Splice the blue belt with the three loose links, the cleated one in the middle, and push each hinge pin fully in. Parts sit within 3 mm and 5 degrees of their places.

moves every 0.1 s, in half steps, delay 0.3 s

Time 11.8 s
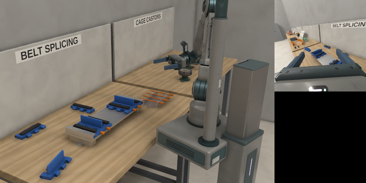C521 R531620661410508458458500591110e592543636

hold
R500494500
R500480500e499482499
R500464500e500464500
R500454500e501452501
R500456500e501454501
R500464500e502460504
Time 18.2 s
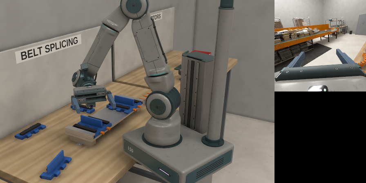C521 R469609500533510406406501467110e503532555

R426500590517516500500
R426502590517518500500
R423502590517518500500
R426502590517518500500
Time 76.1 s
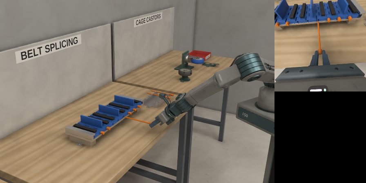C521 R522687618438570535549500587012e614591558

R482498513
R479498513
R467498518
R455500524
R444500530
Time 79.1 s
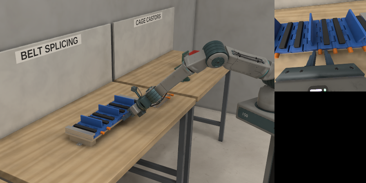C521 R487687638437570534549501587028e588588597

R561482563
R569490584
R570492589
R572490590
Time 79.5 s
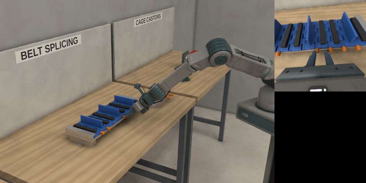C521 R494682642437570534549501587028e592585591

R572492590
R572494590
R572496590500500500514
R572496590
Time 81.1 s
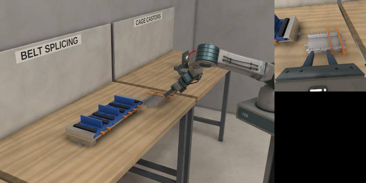C521 R549681711437570534548500588042e582595617

Re496512499
R500500500
R500500500501500501500
R500500500
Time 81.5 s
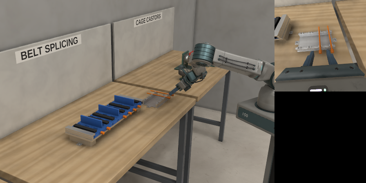C521 R555682718437570534548500588042e581597622

hold
hold
hold
R496512502500500500488
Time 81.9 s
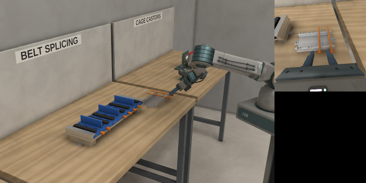C521 R555682718437569535548500588042e581597622

R492526503
R487540505
R486542506500502500500
R489536503
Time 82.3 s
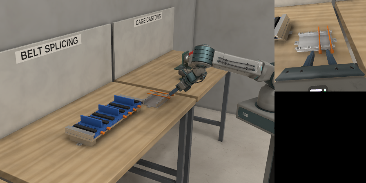C521 R554685718437569535548500588030e580599623

R493528502
hold
R499506501
hold
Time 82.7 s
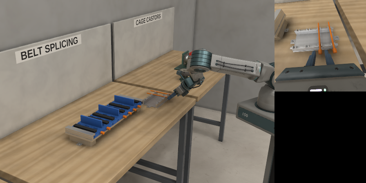C521 R552692719437569535549500587030e579604624

R500500500501500499470
hold
R501500499
hold
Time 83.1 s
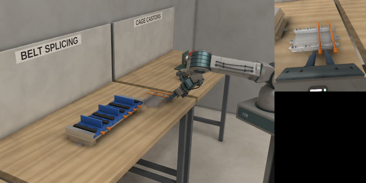C521 R551693719438570536549500587013e579605624

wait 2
R500480497
R497460489e508466486
R488450458e514454459
R480458428e518456429
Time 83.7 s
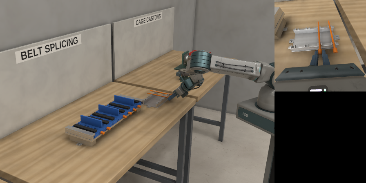C521 R552693719438570536549499587013e579604624

R473464406e524458410
R472468399e531458406
R470470398e538458407
R470468398e544458412
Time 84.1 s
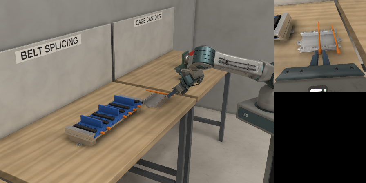C521 R549684709438570536549499587013e582595611

R470468398e549458417
R472470396499500501500e553458421
R472474396e556460429
R470476395e558462436
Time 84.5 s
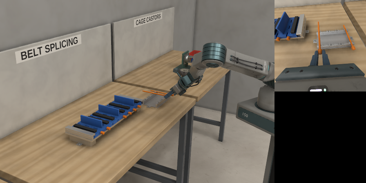C521 R543677688438570536549499587013e591586593

R469476396e558464442
R469480396e556468446
R470490395e552476453
R469500393e547486456
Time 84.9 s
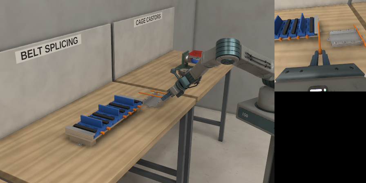C521 R537672667437569535549500587013e603578579

R469510393e538498459
R469520396e529510461
R469530399e523520461
R470538400e519532460
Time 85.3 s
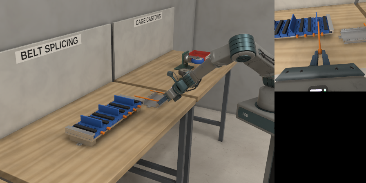C521 R531670646437569536549500587013e612575570

R472542402e516540460
R473544403e510538466
R473544412e505536474
R472540424e498530484
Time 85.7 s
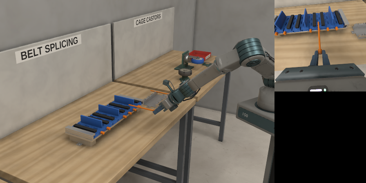C521 R525677625437569536549500587013e616581562

R470530456e486526498
R471520484
R482512499
R493504502
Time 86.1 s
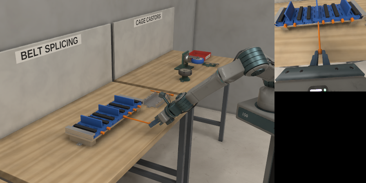C521 R519685608437569536549500587013e616587559

hold
hold
hold
hold
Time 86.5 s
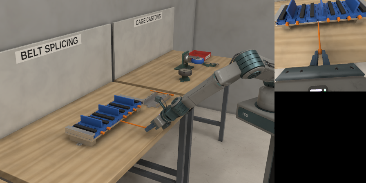C521 R516687607437569535549500587013e614588560

hold
R492498503
R485496508499498501500
R482496510
R482498510
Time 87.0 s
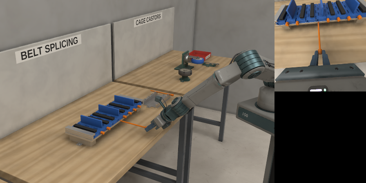C521 R516687608437569535549500587013e613588560

R475500512
R467500518
R457500525
R450500527499500499500
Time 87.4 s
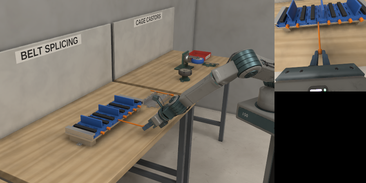C521 R512687610437569534548501588013e610588563

R446498528
R446498528
R447500530
R447500530
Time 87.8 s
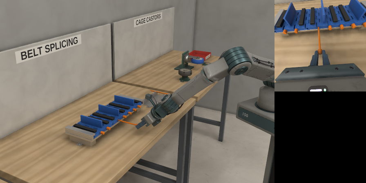C521 R502687615437570534549501587013e602587574

R447500530
R447498530
R451498525
R457498522
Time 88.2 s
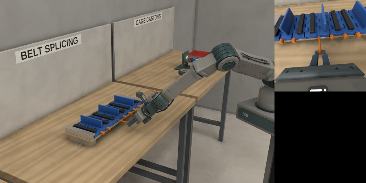C521 R491687621437570534549501587013e593588586

R469500518
R479498510
R490498505
hold
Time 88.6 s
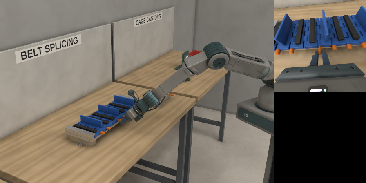C521 R482687626437570534549501587013e588590597

hold
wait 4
R500500500501500501516
hold
hold
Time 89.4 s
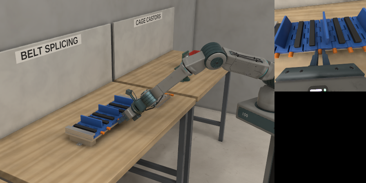C521 R481687626437570534549501587013e587591599

hold
hold
hold
R510482495
R520464497
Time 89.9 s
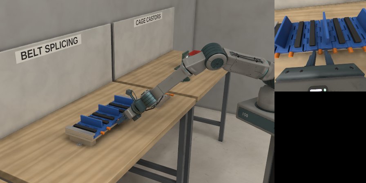C521 R481687626437570534549501587029e587591598

R536460520
R550476555
R560488582
R565494586
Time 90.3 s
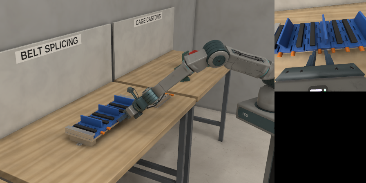C521 R485681627437569534549501587029e590585596

R568496589e513496474
R568498589500502500514e508502483
R565496592500502500500e503506489
R566498587e497512492
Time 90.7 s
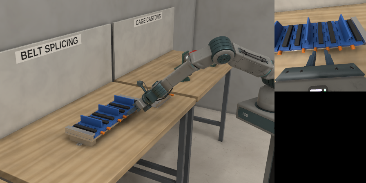C521 R497680644437570534548501588029e594583590

R566498587e492512503
R566500590e489512512
R566500590e486510520
R566498590e482508530
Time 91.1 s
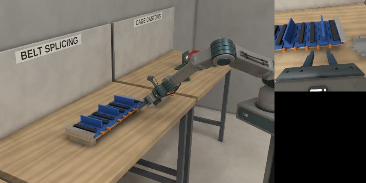C521 R511679662437570535549501587043e594584589

R566500587e481508537
R566500587e480510542
R565502586501500499500e479512549
R562502583e479510552
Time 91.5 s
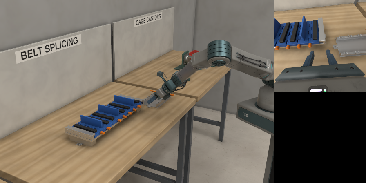C521 R524679680437569535549501587043e590586595

R562504583e479512557
R560504582e479514560
R559504580e481514564
R557504579e483512567
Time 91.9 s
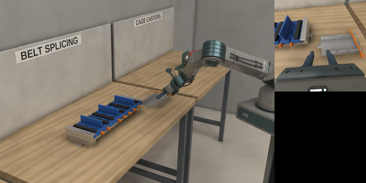C521 R537679697437570535549500587043e586588605

R557506576e485516571
R556508575e488518571
R553508572e491518571
R550508567e493518565
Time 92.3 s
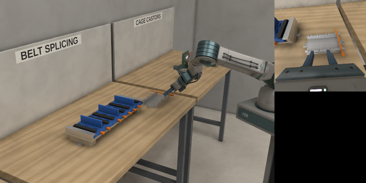C521 R549680713437570535549500587043e583591619

R540506551
R526504536
R513502518
R506500508
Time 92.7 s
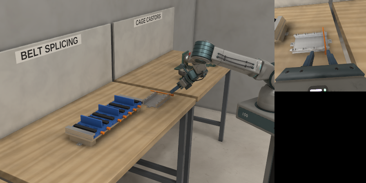C521 R559682726437570535549500587043e581595632

hold
hold
hold
R496512502500500500488
R493528504
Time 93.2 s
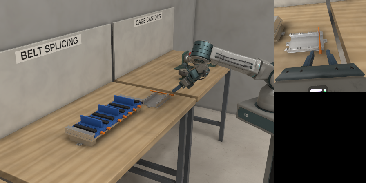C521 R560682729437570535549500587043e581595635

R490542507
R490544507e490542507
R492536506e492536503
R493528502e496524507
R496514502
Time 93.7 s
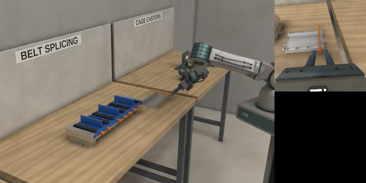C521 R559688730437570535549500587031e580601637

hold
hold
R500500500500500500470
hold
